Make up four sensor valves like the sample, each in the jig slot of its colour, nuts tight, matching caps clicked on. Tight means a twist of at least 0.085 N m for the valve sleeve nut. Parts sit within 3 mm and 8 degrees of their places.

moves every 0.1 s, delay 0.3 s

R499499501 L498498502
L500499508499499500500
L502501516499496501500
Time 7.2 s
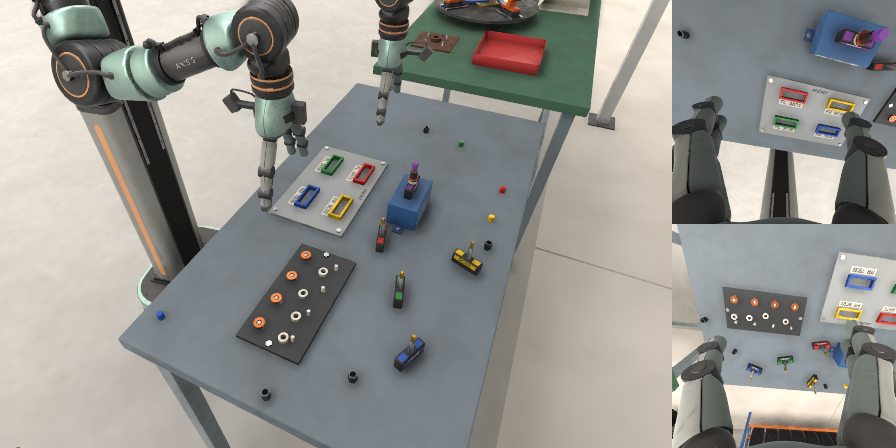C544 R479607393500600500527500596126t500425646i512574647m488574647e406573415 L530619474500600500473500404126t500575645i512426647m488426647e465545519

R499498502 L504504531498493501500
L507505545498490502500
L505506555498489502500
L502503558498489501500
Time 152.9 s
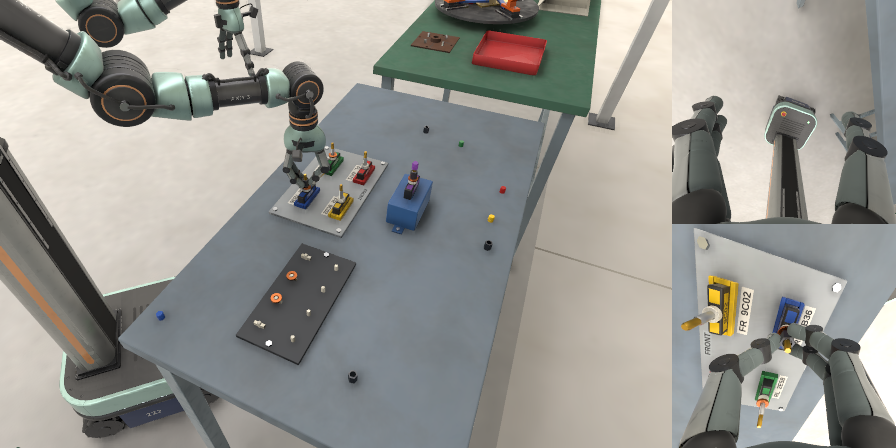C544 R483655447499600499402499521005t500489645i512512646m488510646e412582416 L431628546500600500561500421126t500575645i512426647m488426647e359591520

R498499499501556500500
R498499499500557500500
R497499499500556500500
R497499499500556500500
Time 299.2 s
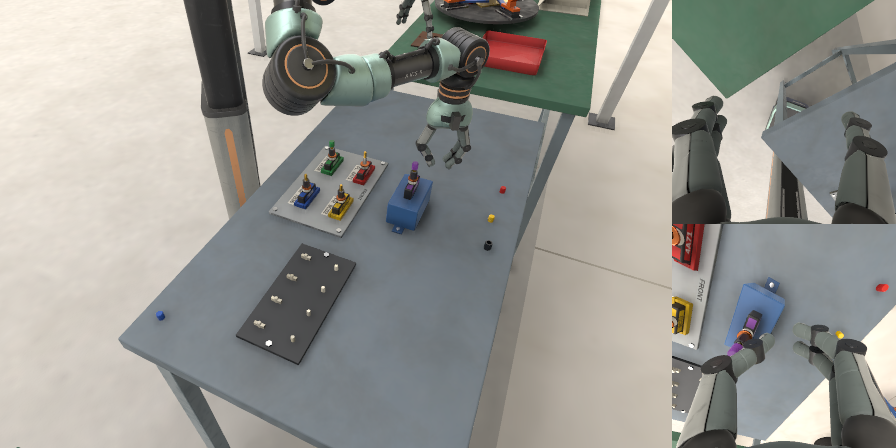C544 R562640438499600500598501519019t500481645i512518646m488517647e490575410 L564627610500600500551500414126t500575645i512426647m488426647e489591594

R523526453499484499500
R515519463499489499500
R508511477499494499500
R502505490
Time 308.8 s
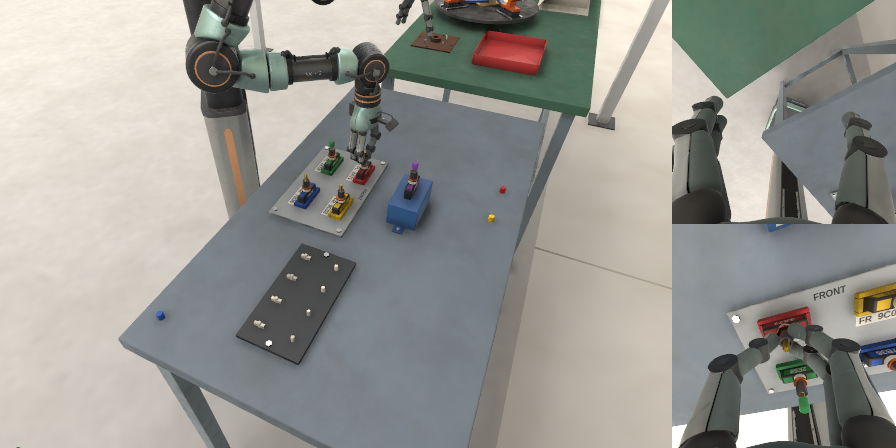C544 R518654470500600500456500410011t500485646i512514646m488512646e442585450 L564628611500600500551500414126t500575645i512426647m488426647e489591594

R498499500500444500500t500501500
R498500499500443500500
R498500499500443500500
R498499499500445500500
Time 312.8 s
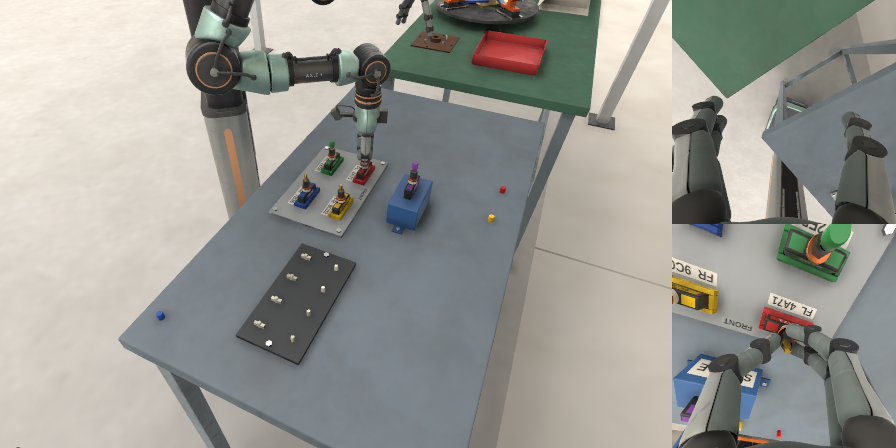C544 R518654469499600500526500597005t500489645i512510645m488511646e442585448 L564628611500600500551500414126t500575645i512426647m488426647e489591594

R499499501500557500500i500496499
R499499501500556500500
R499499501500556499500
R499500501500556499500
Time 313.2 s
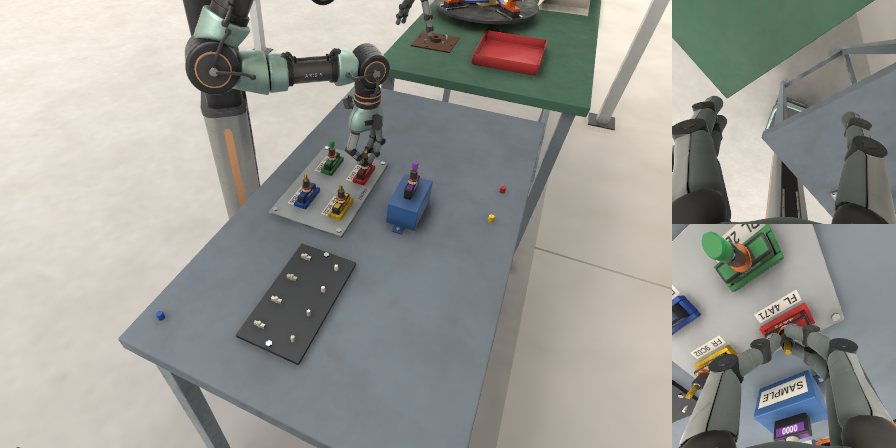C544 R517654469499600500590501544004t500489644i512509645m488511646e442585448 L564628611500600500551500414126t500575645i512426647m488426647e489591594

R499500501500556500500
R499499500500556500500
R500499500500557500500
R500500500500557500500t500508497m500491497
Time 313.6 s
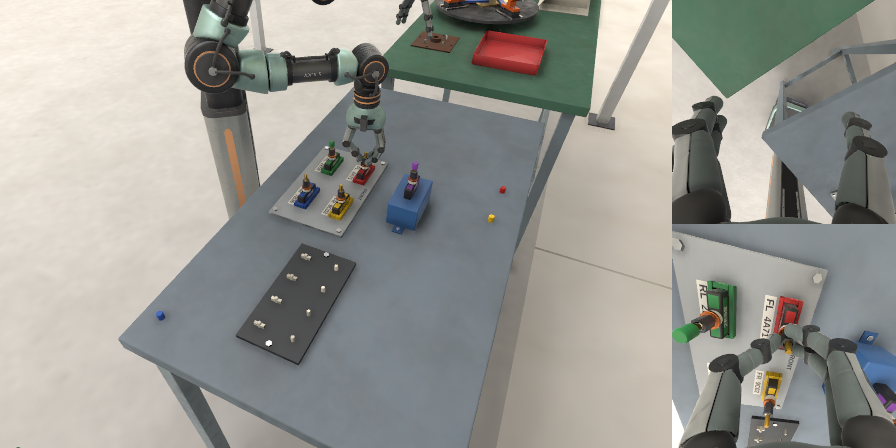C544 R517655470500600501592500462004t500489644i512509645m488512646e442585449 L564628611500600500551500414126t500575645i512426647m488426647e489591594

R500500500500557500500
R500500500500557499500
R500500500500557499500
R500500499500556500500
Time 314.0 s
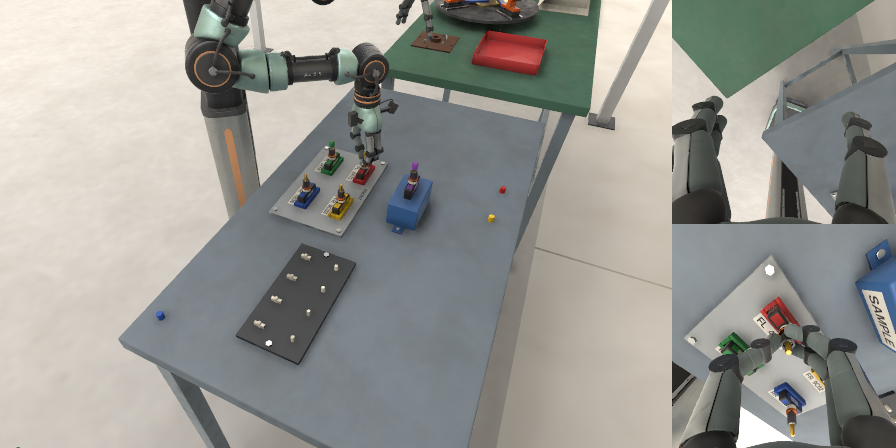C544 R518654470500600500533500406003t500489644i512509645m488511646e442585449 L564628611500600500551500414126t500575645i512426647m488426647e489591594

R500500499500556500500
R500500499500556500500
R499499499500552500500t500507497i500497499m500495498
R499499499500532500500t500502499i500499499m500498499
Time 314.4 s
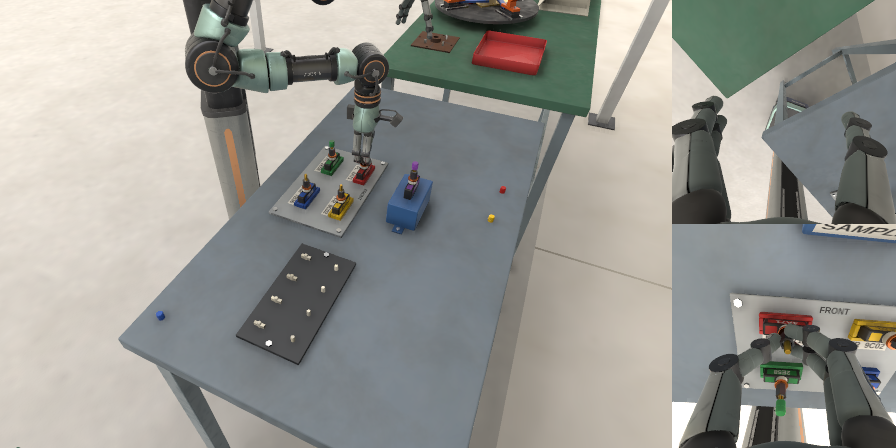C544 R518655470501600500459500409003t500489645i512509645m488510646e442585450 L564628611500600500551500414126t500575645i512426647m488426647e489591594

R499499500500507500500t500499500i500501500m500501500
R499499500500477500500t500498500i500502500m500502500
R499499501500455500500t500497500i500503500m500503500
R498499501500446500500i500503500
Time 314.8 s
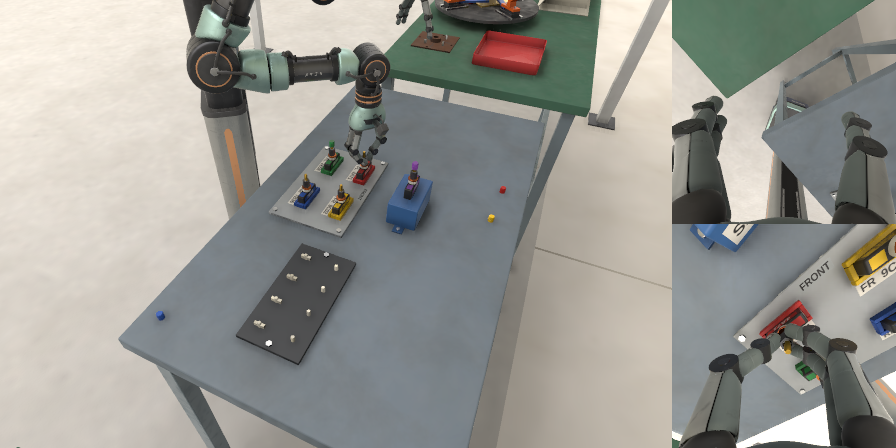C544 R518654470500600499410500456004t500488645i512509645m488510646e442585450 L564628611500600500551500414126t500575645i512426647m488426647e489591594

R498500500500445500500t500498500m500502500
R498500500500445500500
R498499500500444500500
R498499500501443500500
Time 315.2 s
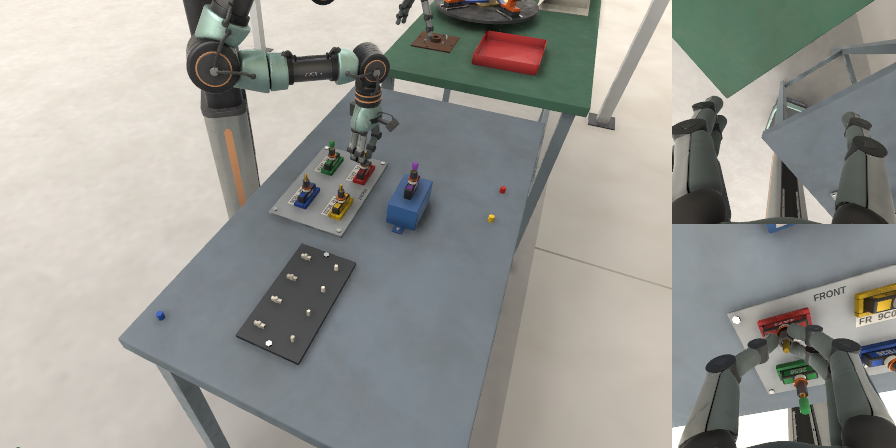C544 R518654470500600500447500415010t500486645i512512645m488513646e442585450 L564628611500600500551500414126t500575645i512426647m488426647e489591594

R498499499501444500500
R498499499500443500500
R499499499500444500500i500501500m500501500
R499500499500445500500t500499500
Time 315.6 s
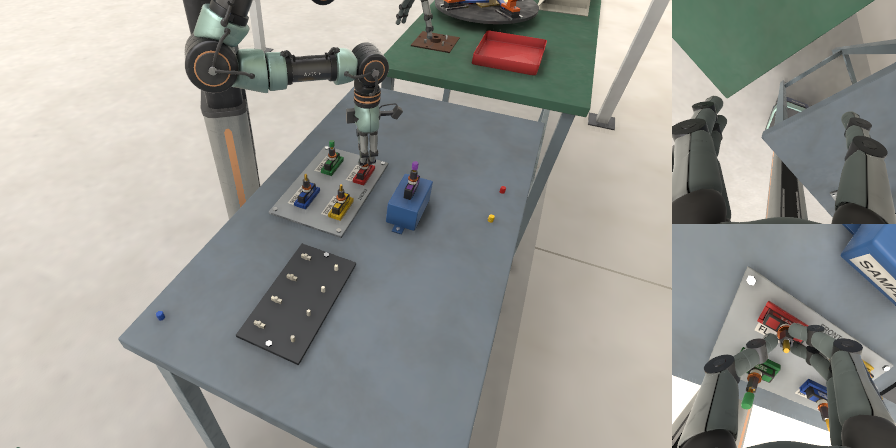C544 R518654470500600500527500404012t500485645i512513646m488514646e441585449 L564628611500600500551500414126t500575645i512426647m488426647e489591594

R499500499500444500500m500501500
R499499499500444500500
R499499499500445500500i500501501
R499499499500444500500i500502501
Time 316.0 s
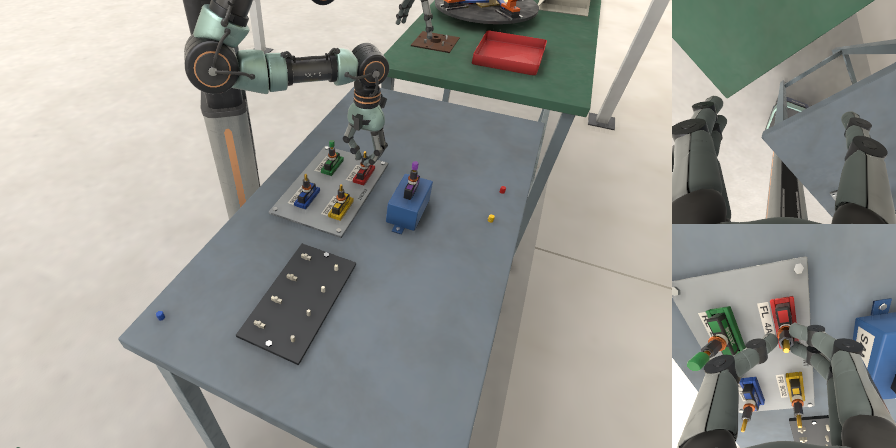C544 R517655470500600501595501468013t500484645i512514646m488515646e442585448 L564628611500600500551500414126t500575645i512426647m488426647e489591594

R500500499500444500500t500499501
R500500499500444500500m500501500
R500499499500444500500
R500499499500444500500
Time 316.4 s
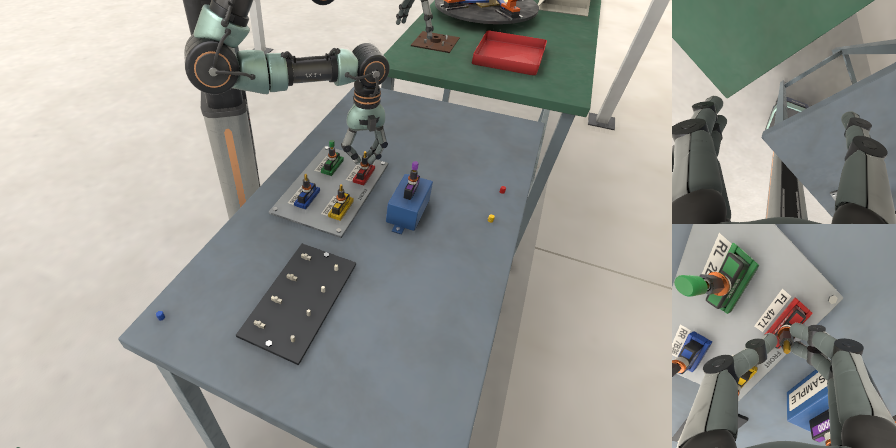C544 R517654469499600500592501539014t500484645i512515646m488515646e442585448 L564628611500600500551500414126t500575645i512426647m488426647e489591594

R500499499500444500500
R500500500500444500500
R500500500500444500500
R500499500500444500500
